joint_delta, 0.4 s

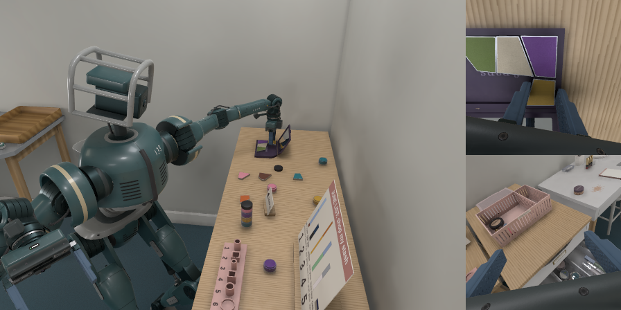R joints 2 63 49 141 -113 94 31, 376 -398 273, 88 -7 -46, -8 -100 0, 110. L joints 117 111 -99 47 -108 95 135, 83 803 24, 0 0 -100, -32 95 0, 36. Torso joints 259. Base. Camera 908 -534 831, -55 67 -50, 78 63 -1

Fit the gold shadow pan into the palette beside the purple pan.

L497503503510497500505515
